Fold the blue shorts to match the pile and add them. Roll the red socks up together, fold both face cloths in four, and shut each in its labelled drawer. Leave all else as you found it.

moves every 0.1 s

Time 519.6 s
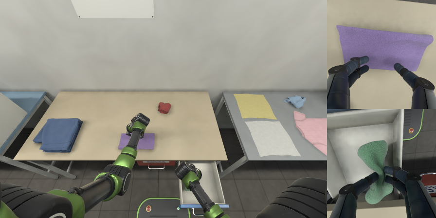C552 R548742297500600503400500500007t500488642i512512644m488511644e568655224 L453723364500600505400500501055t500537646i512464646m488464646e455650277 E500552

hold
hold
hold
hold
hold
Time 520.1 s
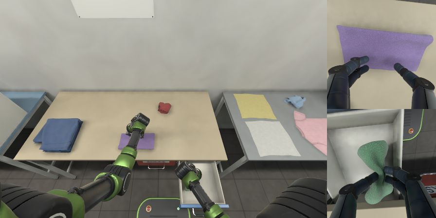C552 R548742297500600503400500500007t500488642i512512644m488511644e568655224 L453723364500600505400500501055t500537646i512464646m488464646e455650277 E500552

hold
hold
hold
R502504499500500501500
R504508500500500503500
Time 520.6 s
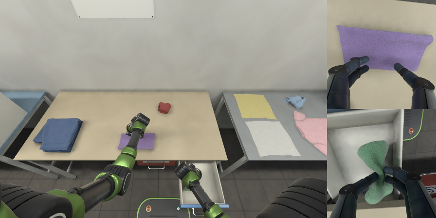C552 R548743297500600503400500500007t500488642i512512644m488511644e568655224 L453723364500600506400500501055t500537646i512464646m488464646e455650277 E500552

R506512500499500504500
R508513500499500505500
R511512500499500505500
R514511499499500506500
R517510499499500507500
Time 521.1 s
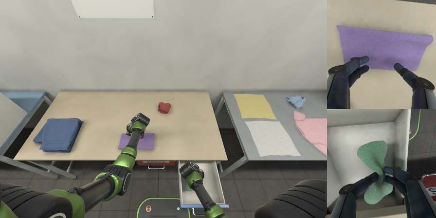C552 R552748297493600501400493500007t500488642i512512644m488511644e566655223 L453723364500600505400500501055t500537646i512464646m488464646e455650277 E500552

R519509499500500507500
R520509499500500507500t500522489m500482492
R520509499500500507500
R520510499500500506500
R520511499500500506500i500481492
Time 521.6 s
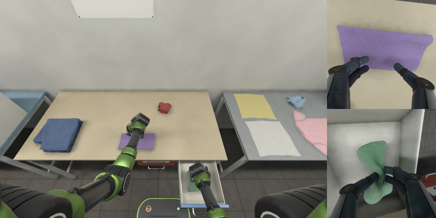C552 R558751297484599501401484500007t500488642i512513645m488512645e561654220 L453723364500600506400500501055t500537646i512464646m488464646e455650277 E500552

R521512499500500506500
R521512500500500506500m500481491
R522513499500500506500
R521513500501501505500
R519514499500500504500
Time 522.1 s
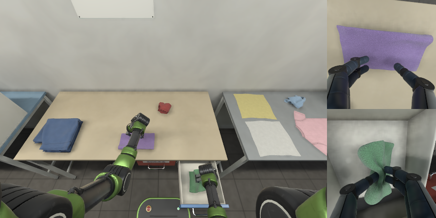C552 R567757297474597500403474500007t500489642i512513645m488512645e556655223 L453723364500600506400500501055t500537646i512464646m488464646e455650277 E500552

R517514499500500503500
R515514499500500503500
R514514499500500503500
R514514499500500503500
R513513499501500503500i500480491
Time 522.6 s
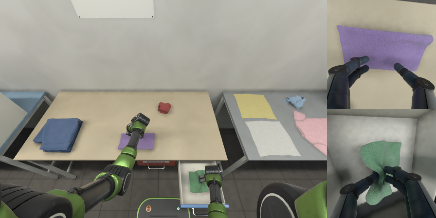C552 R573763297469595500405469500006t500489642i512513645m488512645e554656228 L453723364500600506400500501055t500537646i512464646m488464646e455650277 E500552

R511512500
R508510499
R506509499500500500500
R506509499
R505509499
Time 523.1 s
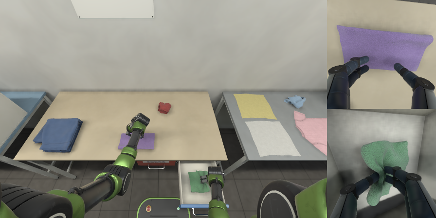C552 R577767297467594501406467500006t500489642i512513645m488512645e555657232 L453723364500600506400500501055t500537646i512464646m488464646e455650277 E500552

R505508499
R503506499
R502503500
hold
hold
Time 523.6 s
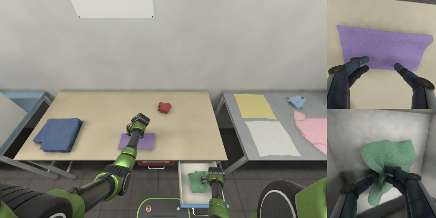C552 R578769297467595500405467500006t500489642i512513645m488512645e555657234 L453723364500600506400500501055t500537646i512464646m488464646e455650277 E500552

hold
R500501499
Rt500519490i500482492m500482492
R500502499t500514494i500487495m500487495
R500502499t500511496i500489496m500489496
Rt500506498i500493497m500493497
Rt500498501i500500499m500501499
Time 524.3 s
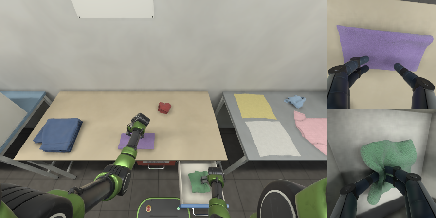C552 R578770297467595500405467500008t500488643i512514646m488513646e555657235 L453723364500600505400500501055t500537646i512464646m488464646e455650277 E500552

Rt500492503i500505501m500506501
Rt500492503i500506501m500506501
Rt500493502i500505501m500506501
Rt500493501i500507501m500505501
Rt500495500i500507500m500504500
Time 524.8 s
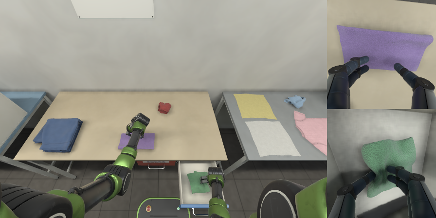C552 R578770297467595500405467500026t500477646i512521647m488521647e555657235 L453723364500600505400500501055t500537646i512464646m488464646e455650277 E500552

R500499499t500498499i500506500
Ri500504500
Rt500497500i500506500m500504500
Ri500506500m500504500
hold
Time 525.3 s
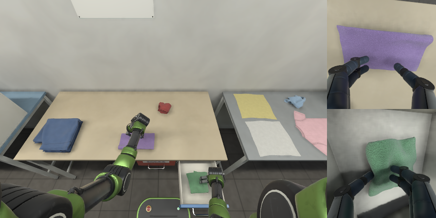C552 R578770297467595500405467500035t500474645i512528647m488525647e555657234 L453723364500600505400500501055t500537646i512464646m488464646e455650277 E500552

Ri500499500
R500499499t500499500m500501500
R500495499i500497500
R501491499t500499500
R501488499i500499500
R502486500m500501500
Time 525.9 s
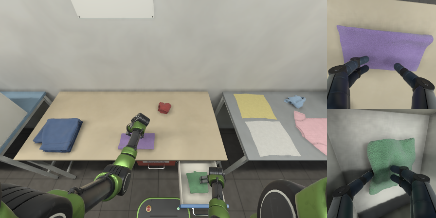C552 R579768297467595500405467500039t500471646i512528647m488527647e555657233 L453723364500600505400500501055t500537646i512464646m488464646e455650277 E500552

R502486500
R502485499500500499500
R501479499500501496500
R500473499501501493500
R500467499502501491500
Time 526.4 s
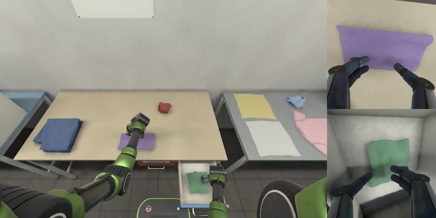C552 R579761297471596501404471500039t500471646i512528647m488528647e553656228 L453723364500600505400500501055t500537646i512464646m488464646e455650277 E500552

R499465499503501490500
R498462499503501489500
R497460499503500488500
R497458499503500488500
R497459499503500489500
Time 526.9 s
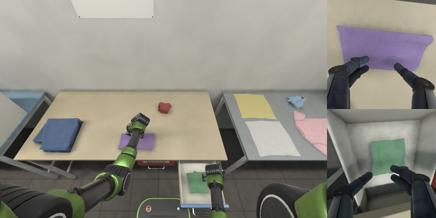C552 R579748297484599504401484500039t500471646i512528647m488528647e553654217 L453723364500600505400500501055t500537646i512464646m488464646e455650277 E500552

R497470499503500492500
hold
hold
hold
R500499500
hold
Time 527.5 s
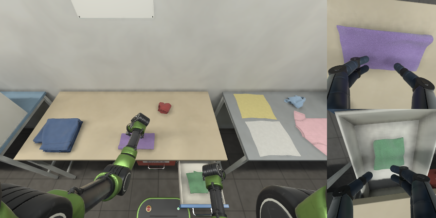C552 R579739297493599507400493500039t500471646i512528647m488528647e555652212 L453723364500600505400500501055t500537646i512464646m488464646e455650278 E500552

R499499499500502500500t500496500i500504500m500504500
R494501499499508501500t500495500i500505500m500505500
R489504499498515502500
R484506500498520504500
R482506499498523504500
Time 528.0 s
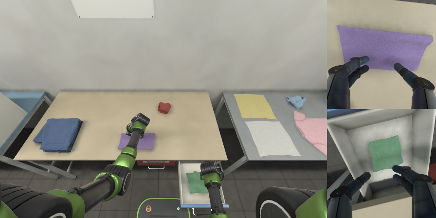C552 R575740297492599507402491516048t500467646i512532647m488533647e556653215 L453723364500600506400500501055t500537646i512464646m488464646e455650278 E500552

R482506499498524505500t500499500
R482506499498525505500
R481506499498525505500
R481506499497524505500
R481506499497524505500
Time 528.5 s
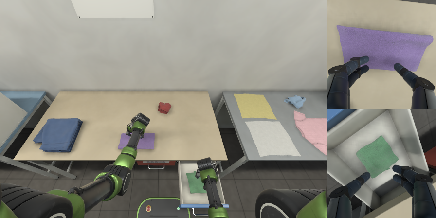C552 R568743297488599508414486548049t500466646i512533647m488533647e558654219 L453723364500600506400500501055t500537646i512464646m488464646e455650277 E500552

R482506499497524505500
R481506500498524505500
R481506500498524505500
R481506499498525505500
R482506499497525505500
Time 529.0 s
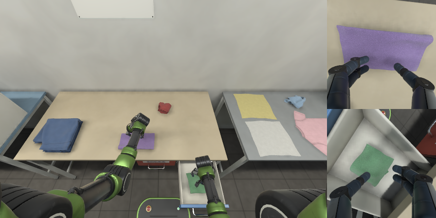C552 R560745297484598510436482575049t500466646i512533647m488533647e559655224 L453723364500600506400500501055t500537646i512464646m488464646e455650277 E500552

R482509500496523505500
R482512501494522505500
R483515502493521505500
R483516503492521505500
R483517503492521505500
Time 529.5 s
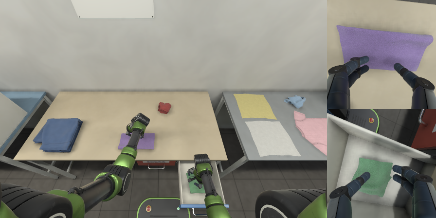C552 R553751298481598507463486592049t500466646i512533647m488533647e559656231 L453723364500600505400500501055t500537646i512464646m488464646e455650277 E500552

R483516503492521505500
R483516503493521504500
R484516502493520504500
R484516503493520504500
R484517503493519505500
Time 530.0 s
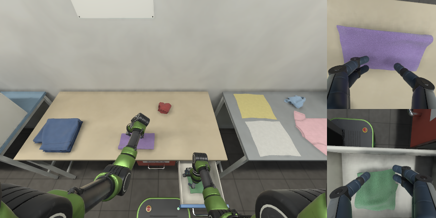C552 R547757299477597503488494599049t500466646i512533647m488533647e558657240 L453723364500600506400500501055t500537646i512464646m488464646e455650277 E500552

R487519502494514504500
R491521501
R494522500
R495523500499501500500
R496523501
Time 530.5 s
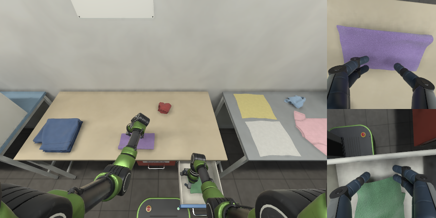C552 R543766300474597501500499600049t500466646i512533647m488533647e558657250 L453723364500600506400500501055t500537646i512464646m488464646e455650277 E500552

R496522500499500500500
R497516500
hold
hold
hold
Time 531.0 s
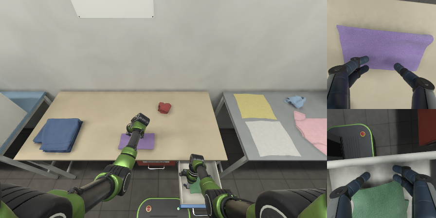C552 R542772300474597500500500600049t500466646i512533647m488533647e558656257 L453723364500600505400500501055t500537646i512464646m488464646e455650277 E500552

hold
hold
hold
R500501500
R500503500
R500505500
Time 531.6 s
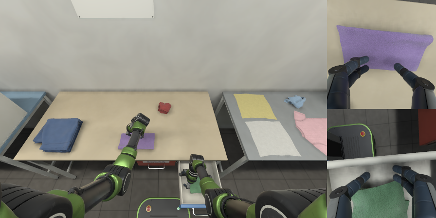C552 R542772300474597500500500600049t500466646i512533647m488533647e558656257 L453723364500600505400500501055t500537646i512464646m488464646e455650277 E500552

R500506500
R500506501
R500505501
R500505501
R500506500
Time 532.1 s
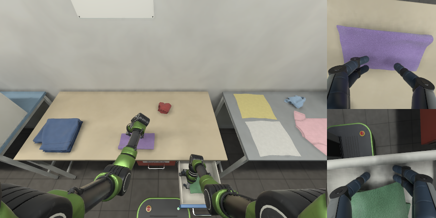C552 R542774300474597500500500600049t500466646i512533647m488532646e558655261 L453723364500600506400500501055t500537646i512464646m488464646e455650277 E500552

R500499499
Rm500502501
Rm500503501
Rm500502501
hold
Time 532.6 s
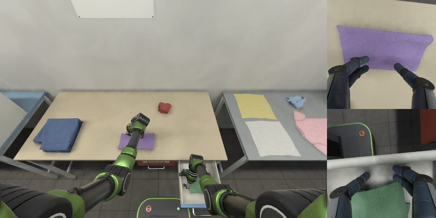C552 R542774300474597500500500600049t500466646i512533647m488533647e558655261 L453723364500600505400500501055t500537646i512464646m488464646e455650277 E500552

hold
R501498499
R503497499
R506497499500499500500
R507498499
R508499499m500499500
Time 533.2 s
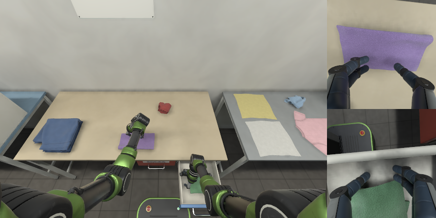C552 R543774300474597500500500600050t500466646i512533647m488534647e558655260 L453723364500600505400500501055t500537646i512464646m488464646e455650277 E500552

R508499499500500500500
R508499499
R508499499
R508499499
R508499499
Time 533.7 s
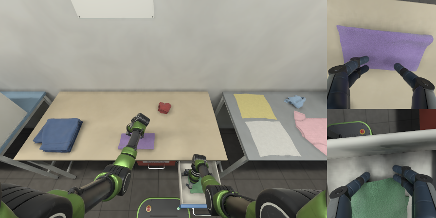C552 R547773300474597500500500600049t500466646i512533647m488533647e559655260 L453723364500600505400500501055t500537646i512464646m488464646e455650277 E500552

R508499499
R508499499
hold
hold
R501500500
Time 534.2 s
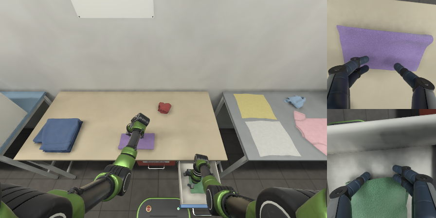C552 R549773300474597500500500600049t500466646i512533647m488533647e560655260 L453723364500600505400500501055t500537646i512464646m488464646e455650277 E500552

hold
hold
hold
R502499499499503500500
R503499500499507500500
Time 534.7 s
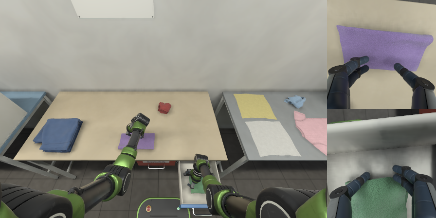C552 R549773300474597500500500600049t500466646i512533647m488533647e560655260 L453723364500600505400500501055t500537646i512464646m488464646e455650277 E500552

R505498500498509500500
R505498500498510500500
R506498500497510500500
R505499501497510500500
R505499501497511500500
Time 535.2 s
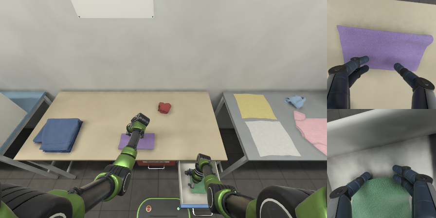C552 R551773301474597500513504599049t500466646i512533647m488533647e561655261 L453723364500600506400500501055t500537646i512464646m488464646e455650277 E500552

R506499501497511500500
R506498501498511500500
R506498500498510500500
hold
R502499499499504500500
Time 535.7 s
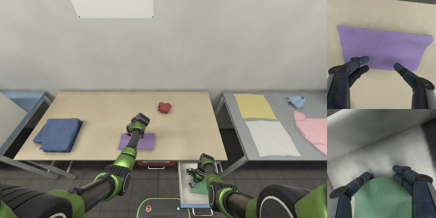C552 R554773301474597500527507596049t500466646i512533647m488533647e562655262 L453723364500600506400500501055t500537646i512464646m488464646e455650277 E500552

hold
hold
hold
R497497500
R495494500
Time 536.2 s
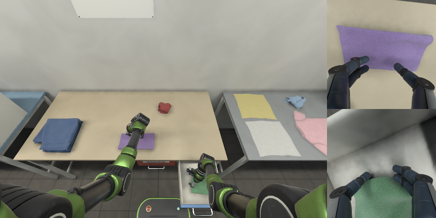C552 R554772301474597500529507596049t500466646i512533647m488533647e562655262 L453723364500600505400500501055t500537646i512464646m488464646e455650277 E500552

R492492500
R493490500
R495481497503497497500
R498470494507494495500
R501461492510492493500
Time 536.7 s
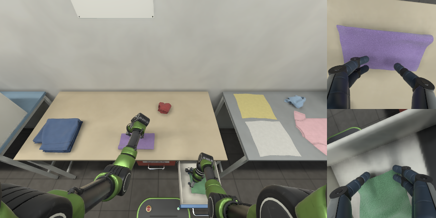C552 R552765301477597503525503597049t500466646i512533647m488533647e560657252 L453723363500600505400500501055t500537646i512464646m488464646e455650277 E500552

R503457490511492492500
R505457489512492491500
R507459489512491491500
R508461489512491491500
R509463488511491491500
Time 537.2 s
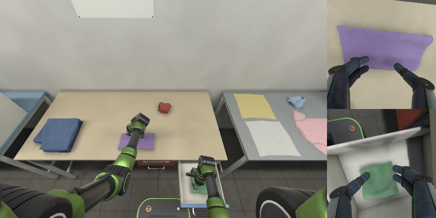C552 R554751298487598515514487598049t500466646i512533647m488533647e557656229 L453723364500600505400500501055t500537646i512464646m488464646e455650277 E500552

R509463488512491491500
R509465488511491491500
R507474491508494493500
R504485495505497496500
hold
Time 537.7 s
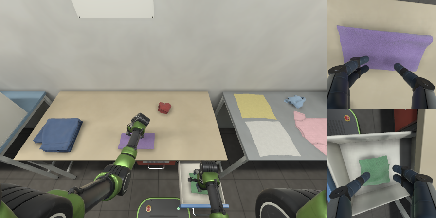C552 R557739295495596527502473596049t500466646i512533647m488533647e557653215 L453723364500600506400500501055t500537646i512464646m488464646e455650278 E500552

hold
hold
hold
hold
hold
hold
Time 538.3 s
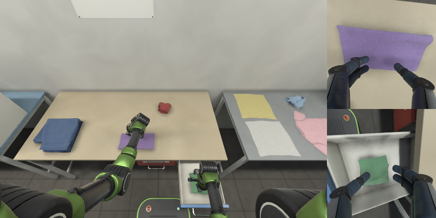C552 R557738295495596528502472596049t500466646i512533647m488533647e557653214 L453723364500600506400500501055t500537646i512464646m488464646e455650277 E500552

R500500498
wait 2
R500503500499492498500t500495500i500506500m500505499
R500506500497485495500
R500509501496480493500
R501510501496478492500i500502500m500502500
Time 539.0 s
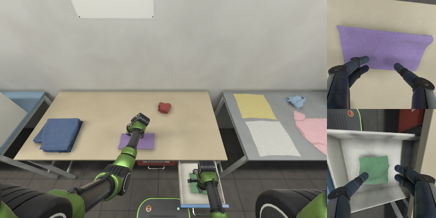C552 R557740294496597525489475596058t500462646i512538647m488537646e559653216 L453723364500600506400500501055t500537646i512464646m488464646e455650278 E500552

R501510502496477492500
R501510501496477492500
R501510501496477493500
R501510501496477493500
R501510501496477492500
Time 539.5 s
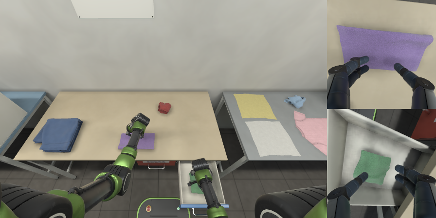C552 R558744295499598519460482590059t500461646i512538647m488538646e561655221 L453723364500600506400500501055t500537646i512464646m488464646e455650277 E500552

R501510501496477492500
R501510501496477492500
R501510500496477492500
R501510501496477492500
R501510501496477492500
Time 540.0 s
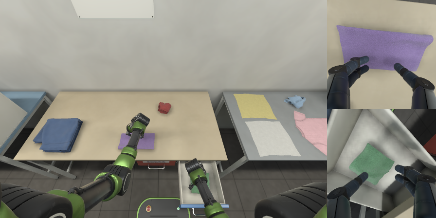C552 R559749295505599513430494571059t500461646i512538647m488538646e563655225 L453723364500600505400500501055t500537646i512464646m488464646e455650277 E500552

R501510501496477492500
R500511500496477493500
R500513501495477494500
R500516501494477494500
R499517502493477495500
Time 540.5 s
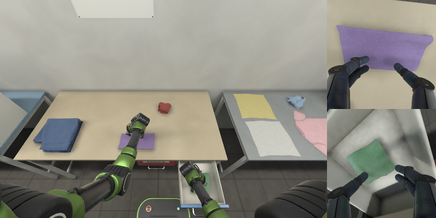C552 R559754296511599509411505545059t500461646i512538647m488538646e563656229 L453723364500600506400500501055t500537646i512464646m488464646e455650277 E500552

R499518501492477495500
R499518502492477495500
R499519502492477495500
R499519501492478495500
R499519501493479496500
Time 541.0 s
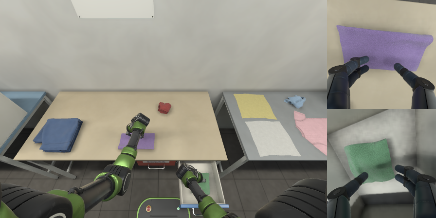C552 R559762297516599502402515514059t500461646i512538647m488538646e561657236 L453723364500600506400500501055t500537646i512464646m488464646e455650277 E500552

R499519500495485497500
R499520500
R500521500
R500520500
R500514499500499500500
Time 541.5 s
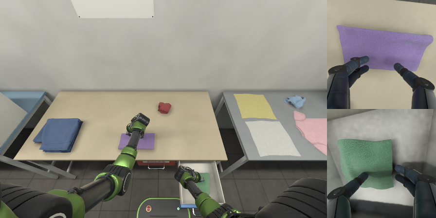C552 R559770297518598500402518500059t500461646i512538647m488538646e558657243 L453723364500600506400500501055t500537646i512464646m488464646e455650277 E500552

hold
hold
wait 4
R500500500t500499500
hold
R500500500
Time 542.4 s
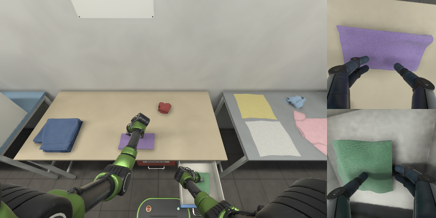C552 R559772297518598500402518500060t500461646i512538647m488538646e557657244 L453723364500600505400500501055t500537646i512464646m488464646e455650277 E500552

R500500500
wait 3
R501501499
R501502499
R501504499501501500500
R501504499
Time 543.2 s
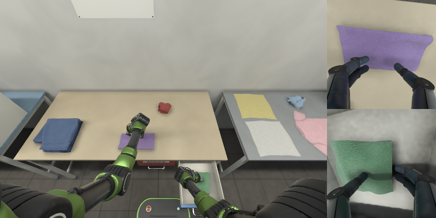C552 R559773297518598500402518500060t500460646i512538647m488538646e557657245 L453723364500600506400500501055t500537646i512464646m488464646e455650277 E500552

R502503499t500505500i500496500m500497500
R503501499500500499500t500503500i500497500
Rt500506499i500495499m500495499
R503500500500500499500t500514497i500489498m500489498
R502500500500500499500t500503500i500498500m500498500
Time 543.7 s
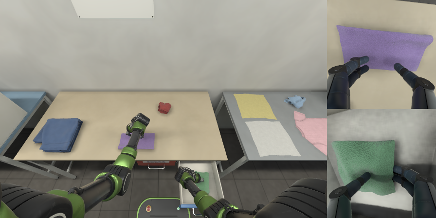C552 R560773297520598500402520500043t500470644i512530645m488530645e557657246 L453723364500600506400500501055t500537646i512464646m488464646e455650277 E500552

R502500500500500498500t500510499i500492500m500492500
R502500499t500516496i500487498m500487498
R503500499500500498500t500515497i500488498m500488498
Rt500509499i500492499
R503500500500500498500t500503500m500496500
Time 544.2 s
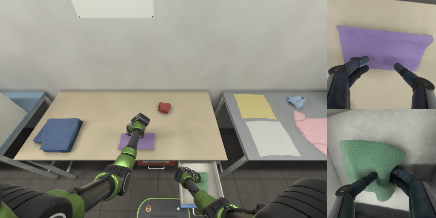C552 R561773297522598500402522500021t500482642i512520645m488521644e556657247 L453723364500600505400500501055t500537646i512464646m488464646e455650277 E500552

R502500499500500498500t500499501i500500501m500499501
R503500499500500497500t500495502i500503501m500502501
Rt500492502i500505501m500504501
R503500499500500497500t500495502i500503501m500503501
R503500499t500496502
